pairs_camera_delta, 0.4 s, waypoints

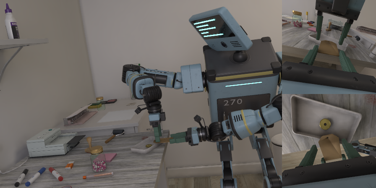R 83 202 1448, 15 98 16, 16 -18 97, 71. L 149 210 1439, -96 18 20, 16 -18 97, 60. Camera 494, -14 -98 -16

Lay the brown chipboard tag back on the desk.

R: position x=+3 y=+10 z=+1 rotation rx=+0.0 ry=+0.0 rz=-0.1 | L: position x=+0 y=+0 z=+0 grip=-10
